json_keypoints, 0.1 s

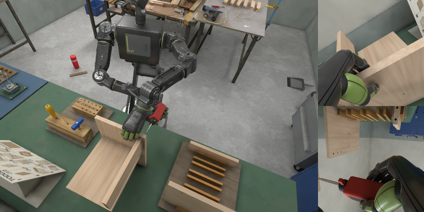R 538 218 1045, 74 19 65, 23 84 -50, 36, tips 13 17 125, 21 67 125, 4 68 125, -13 69 121, -29 68 109. L 702 113 1085, 5 -19 -98, -97 22 -9, 11, tips 17 -36 122, 20 -62 125, 5 -62 126, -12 -62 122, -27 -62 110. Base. Camera 1086 289 1778, -63 -8 -77, -19 98 6
{"right": {"points": [450.1, 196.2, 966.5, 532.0, 195.0, 1058.6, 544.9, 241.9, 1030.6], "thumb": [13.5, 16.7, 124.7], "index": [20.7, 67.1, 124.9], "middle": [3.7, 68.4, 125.1], "ring": [-12.5, 68.9, 121.4], "little": [-28.6, 67.8, 109.0]}, "left": {"points": [695.8, 136.2, 1202.9, 686.5, 116.6, 1083.9, 716.5, 109.9, 1086.7], "thumb": [16.6, -36.1, 122.2], "index": [20.2, -61.9, 125.2], "middle": [5.2, -61.9, 125.9], "ring": [-12.3, -62.1, 122.0], "little": [-27.4, -62.2, 109.8]}, "base": [0.0, 0.0, 0.000]}

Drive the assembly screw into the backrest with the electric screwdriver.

{"right": {"points": [457.4, 195.2, 968.0, 541.5, 197.6, 1056.0, 551.1, 232.4, 1036.2], "thumb": [26.0, 57.8, 110.7], "index": [19.8, 50.2, 119.9], "middle": [3.7, 60.4, 123.1], "ring": [-12.2, 64.4, 120.5], "little": [-28.1, 64.1, 109.0]}, "left": {"points": [695.7, 140.2, 1178.5, 687.0, 121.3, 1059.9, 706.8, 117.3, 1060.8], "thumb": [22.5, -79.6, 93.6], "index": [19.7, -32.5, 111.3], "middle": [5.0, -45.0, 118.6], "ring": [-11.7, -54.3, 119.5], "little": [-27.5, -56.4, 108.6]}, "base": [-0.1, -0.1, 0.000]}
